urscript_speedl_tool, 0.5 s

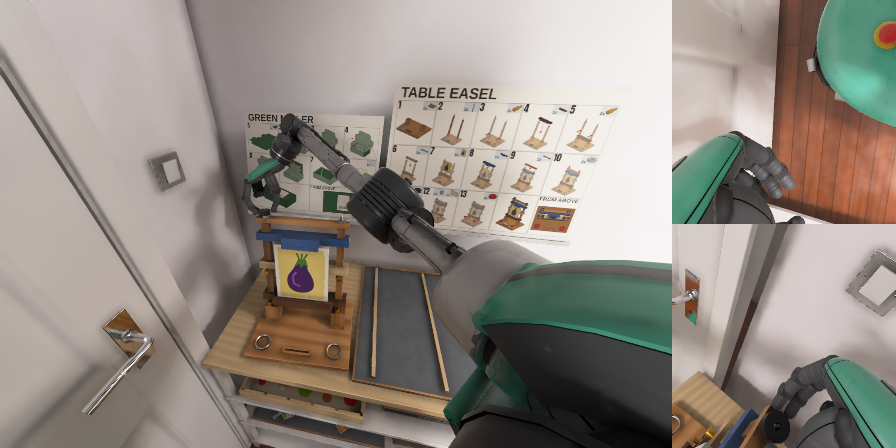R -190 290 537, 5 98 -19, -100 4 -4, 31, tips 15 23 124, 24 70 125, 6 70 125, -10 40 66, -22 39 59. L -288 969 -306, 27 72 -64, 50 -67 -54, 25, tips 15 -27 124, 21 -67 126, 4 -66 125, -12 -68 122, -27 -70 109. Base. Head -36 31. Camera 1451, 1 53 85, 100 -1 0

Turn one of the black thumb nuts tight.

speedl(in_tool([0.000, 0.000, 0.001, 0.00, -0.01, 0.00]), a=5) # right
rq_move(194) # right
set_thumb([0.000, 0.008, 0.000]) # right
set_index([-0.002, -0.008, 0.000]) # right
set_middle([0.000, -0.010, 0.000]) # right
set_ring([0.000, 0.000, 0.000]) # right
set_little([0.000, 0.000, 0.000]) # right
speedl(in_tool([0.000, 0.000, 0.000, 0.00, 0.00, 0.00]), a=5) # left
rq_move(188) # left
set_thumb([0.000, 0.000, 0.000]) # left
set_index([0.000, 0.000, 0.000]) # left
set_middle([0.000, 0.000, 0.000]) # left
set_ring([0.000, 0.000, 0.000]) # left
set_little([0.000, 0.000, 0.000]) # left
set_base([0.000, 0.000, 0.000])
set_head([0.00, 0.00])
